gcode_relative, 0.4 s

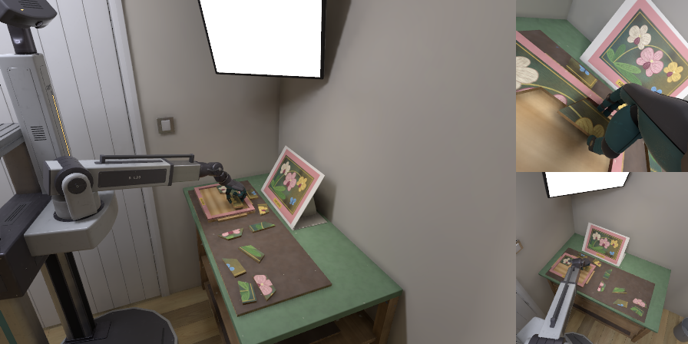R 659 325 59, 0 0 -100, 98 18 0, 45, tips 15 15 122, 24 75 123, 6 74 123, -8 29 65, -17 31 56. Base. Camera 491 -1055 868, 18 89 -42, 98 -20 0

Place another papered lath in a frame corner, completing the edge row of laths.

G91 G1 X-1.4 Y0.3 Z-0.6 A0.0 B0.0 C0.0 S29.9
